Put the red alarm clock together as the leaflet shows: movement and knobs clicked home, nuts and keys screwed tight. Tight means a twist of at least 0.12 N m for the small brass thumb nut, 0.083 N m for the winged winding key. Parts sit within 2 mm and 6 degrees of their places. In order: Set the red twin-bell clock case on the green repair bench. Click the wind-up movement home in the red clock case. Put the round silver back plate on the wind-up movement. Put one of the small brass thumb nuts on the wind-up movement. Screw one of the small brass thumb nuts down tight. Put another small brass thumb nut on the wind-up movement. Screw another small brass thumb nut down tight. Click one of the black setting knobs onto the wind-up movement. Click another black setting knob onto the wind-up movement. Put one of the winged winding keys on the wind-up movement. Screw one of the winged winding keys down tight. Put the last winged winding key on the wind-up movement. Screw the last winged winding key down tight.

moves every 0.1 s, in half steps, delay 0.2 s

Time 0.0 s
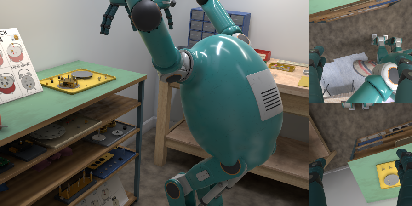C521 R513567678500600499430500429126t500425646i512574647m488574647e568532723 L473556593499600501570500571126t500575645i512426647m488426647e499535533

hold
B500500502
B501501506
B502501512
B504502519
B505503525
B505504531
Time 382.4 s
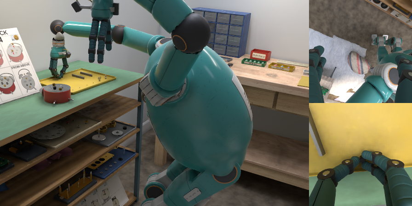C521 R392634683500600500441500419002t500490646i512510647m488508647e465581699 L469556498499600500511500599126t500575645i512426647m488426647e527535466

Rt500506498i500496498m500497498
Ri500497499m500498499
hold
hold
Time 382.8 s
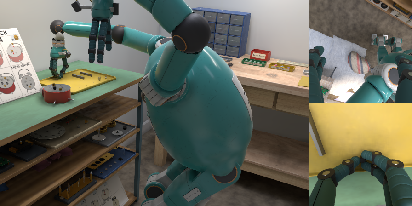C521 R392634683500600500441500419001t500491645i512510647m488508647e465581699 L469556498499600500511500599126t500575645i512426647m488426647e527535466

R500478500500502500500i500497499m500497499
R500452498500508500500
R503424494500524502500
R508414483500538500500e499460494
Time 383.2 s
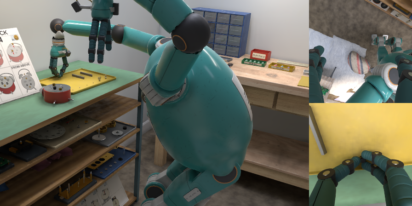C521 R392629683500600500439500421001t500491645i512510647m488509647e465579698 L469556498499600500511500599126t500575645i512426647m488426647e527535466

R519428450500552500500e499464492
R527454417500562500500e501476494
R535480400500568498500
R536492394500572500500
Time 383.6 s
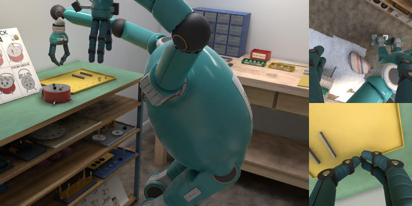C521 R397614670499600501412500453001t500491645i512510647m488509647e465572697 L469556498499600500511500599126t500575645i512426647m488426647e527535466

R536500392498574500500
R536500392498576500500
R537500390498576500500e476492469
R539500390498576500500e474490464
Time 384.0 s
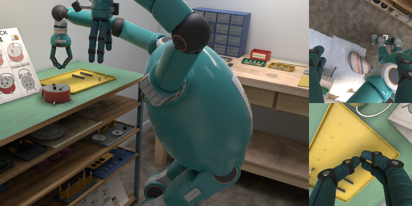C521 R405614646500600501400500506001t500491645i512510647m488509647e462572693 L469556498499600500511500599126t500575645i512426647m488426647e527535466

R538502392498572500500e471492458
R536502394498564500500e470490452
R533500403500554500500e470494450
R527502419500542500500e476494454
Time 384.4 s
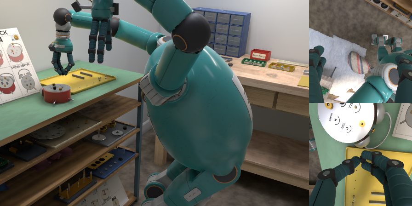C521 R413614623500600500415499553001t500491645i512510647m488509647e456569684 L469556498499600500511500599126t500575645i512426647m488426647e527535466

R519508444498530500500
R512512467498518500500
R504510484498508500500
hold
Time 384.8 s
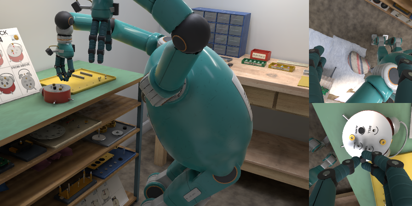C521 R417615612500600500427500568001t500491645i512510647m488509647e452569677 L469556498499600500511500599126t500575645i512426647m488426647e527535466

hold
hold
R491502493
R484506484
R488512486
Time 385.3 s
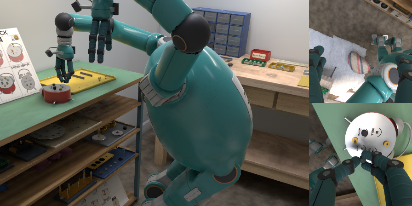C521 R417616612500600500427500569001t500491645i512510647m488509647e451570676 L470556498499600500511500599126t500575645i512426647m488426647e527535466

R495514495
R500512500
R500510500
R500508500
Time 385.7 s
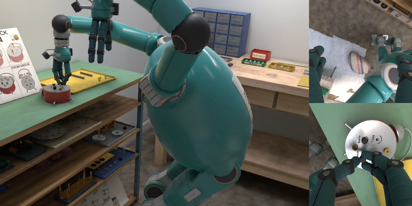C521 R414618609500600500427500569001t500491645i512510647m488509647e450571674 L469556498499600500511500599126t500575645i512426647m488426647e527535466

R500508500
R500506500
R500504500
R500502500
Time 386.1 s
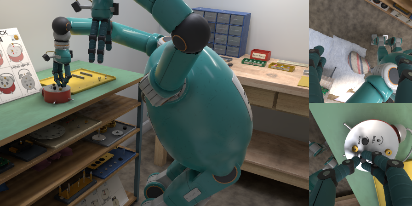C521 R414620609500600500427500569001t500491645i512510647m488509647e450572674 L469556498499600500511500599126t500575645i512426647m488426647e527535466

hold
hold
R500504500
R500506500
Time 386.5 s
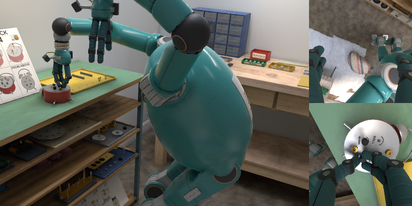C521 R414620609500600500427500569001t500491645i512510647m488509647e450572674 L469556498499600500511500599126t500575645i512426647m488426647e527535466

R500506500
R500504500
hold
hold
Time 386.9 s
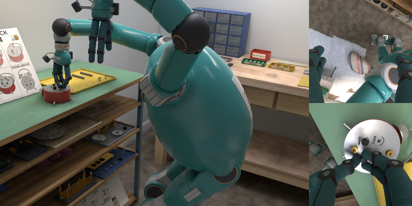C521 R414621609500600500427500569000t500491645i512509647m488508647e450572675 L470556498499600500511500599126t500575645i512426647m488426647e527535466

Rt500503499i500498499m500498499
Rt500498500i500502500m500503500
Rt500492500i500507500m500507500
Rt500490500i500508500m500509500
Ri500508500m500509500
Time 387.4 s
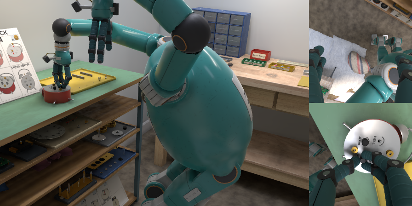C521 R414621609500600500427500569007t500487645i512512646m488512646e450572675 L469556498499600500511500599126t500575645i512426647m488426647e527535466

Ri500504500m500505500
Rm500502500
hold
hold
hold
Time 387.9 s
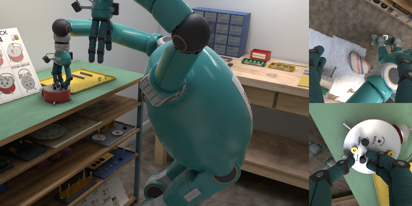C521 R414621609500600500427500569020t500481645i512518646m488518646e450572675 L469556498499600500511500599126t500575645i512426647m488426647e527535466

R500490500
R500478500
R495476505
R489484511
R482490518
R477496521502500498500
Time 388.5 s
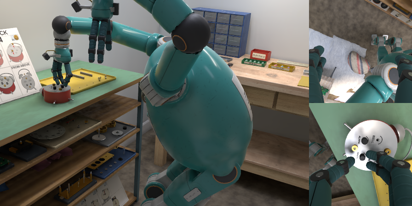C521 R414618610500600500427500569020t500481645i512518646m488518646e450571674 L470556498499600500511500599126t500575645i512426647m488426647e527535466

R484504514
R493510505
R500512500
R500512500
